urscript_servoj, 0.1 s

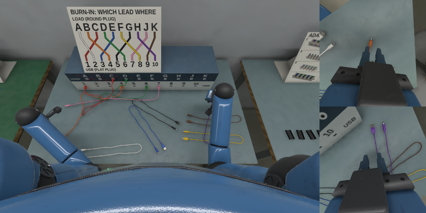R joints 7 2 113 -6 -94 14, 507 -292 91, 34 -15 -93, -39 -92 0, 26. L joints 49 4 109 -6 -106 92, 324 528 71, 1 16 -99, 61 78 13, 21. Torso joints 696. Base. Head 0 62. Camera 94 -1 803, 47 0 -88, 0 -100 0
servoj([0.1227, 0.0353, 1.9667, -0.1046, -1.6335, 0.2503]) # right
rq_move(184) # right
servoj([0.8527, 0.0677, 1.9051, -0.1010, -1.8444, 1.6007]) # left
rq_move(199) # left
set_torso([0.696])
set_base([0.000, 0.000, 0.0000])
set_head([0.0009, 1.0815])

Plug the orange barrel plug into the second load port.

servoj([0.1231, 0.0356, 1.9658, -0.1046, -1.6331, 0.2501]) # right
servoj([0.8720, 0.0923, 1.8749, -0.0995, -1.8368, 1.5825]) # left
set_base([0.000, -0.012, -0.0005])
set_head([-0.0009, 1.0814])
